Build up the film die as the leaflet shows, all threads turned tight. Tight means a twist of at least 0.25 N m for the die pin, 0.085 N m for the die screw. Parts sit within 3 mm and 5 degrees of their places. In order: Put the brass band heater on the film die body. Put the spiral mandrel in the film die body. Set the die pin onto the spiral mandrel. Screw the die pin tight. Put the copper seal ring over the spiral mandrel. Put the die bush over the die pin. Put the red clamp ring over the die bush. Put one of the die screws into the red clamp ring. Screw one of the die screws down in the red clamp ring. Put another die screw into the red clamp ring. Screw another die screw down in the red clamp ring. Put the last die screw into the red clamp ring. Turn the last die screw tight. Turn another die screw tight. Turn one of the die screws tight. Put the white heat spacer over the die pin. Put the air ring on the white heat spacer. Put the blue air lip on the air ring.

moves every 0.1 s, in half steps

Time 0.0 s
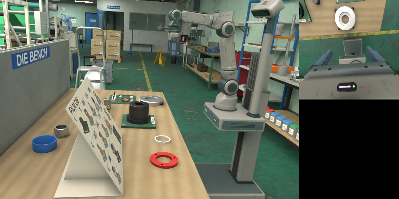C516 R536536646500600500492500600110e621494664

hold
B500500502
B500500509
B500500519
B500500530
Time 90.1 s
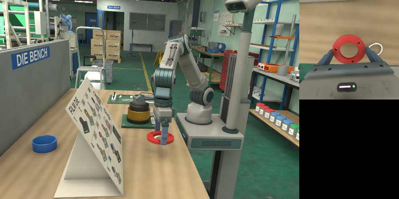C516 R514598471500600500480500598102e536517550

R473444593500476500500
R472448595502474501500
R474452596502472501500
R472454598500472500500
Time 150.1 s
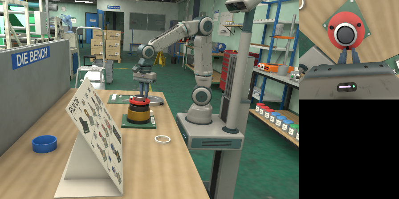C516 R497586561501600501410501544016e568492595

R502500471
R520500490
R525500510
R514500521
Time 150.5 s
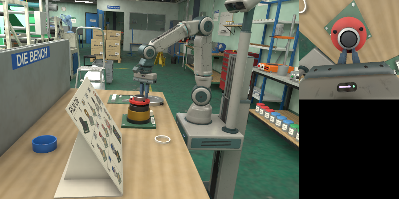C516 R497586559499600501411499545015e571492594

R493500522
R480500510
R475500490
R486500479
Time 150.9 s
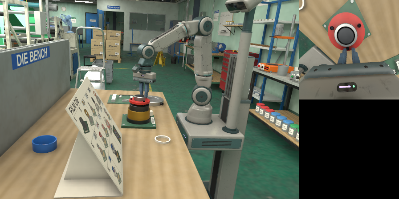C516 R496586560501600501410500544016e568493595

R504500478
R522500492
R525500510
R514500521
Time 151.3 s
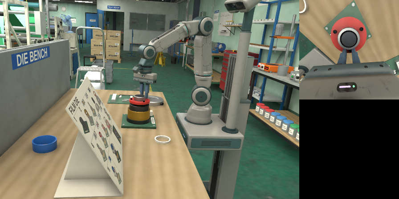C516 R497586559499600501411499545015e571492594

R493500522
R478500508
R475500490
R484500478
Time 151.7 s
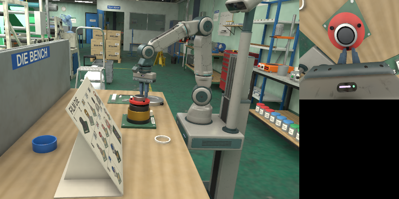C516 R496586560501600501410501544016e568493595

R503500477
R521500493
R525500510
R514500521
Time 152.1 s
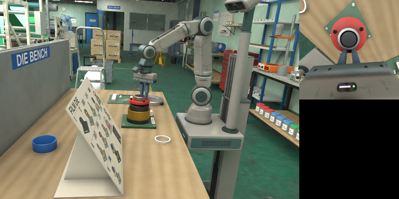C516 R497586559499600501411499545015e571492594

R493500522
R478500508
R475500490
R484500478
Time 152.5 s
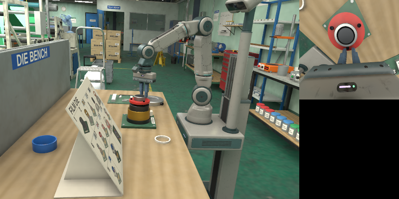C516 R496586560501600501410501544016e568493595

R504500475
R521500493
R525500510
R513500523
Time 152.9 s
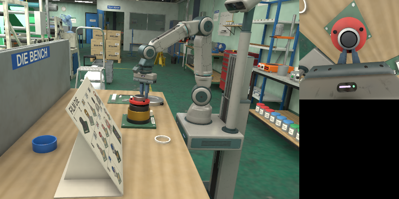C516 R497586559499600501410499545015e571492594

R494500524
R480500510
R476500489
R484500482
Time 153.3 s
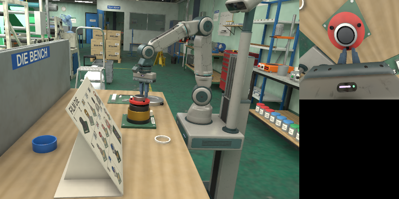C516 R496586560501600501410501544016e568492594

R496500489
R506500502
R506500505
hold
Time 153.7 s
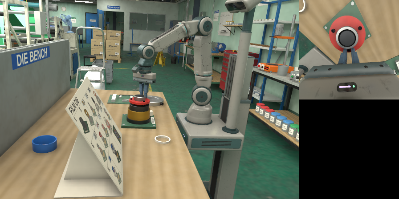C516 R496586559500600500410500544013e569492594

hold
R507498491
R512498484
R515500497
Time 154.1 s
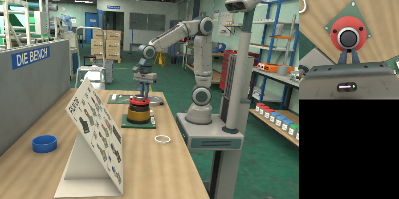C516 R497586558499600501411499545015e570492594

R516500512
R504500521
R485500519
R474500500
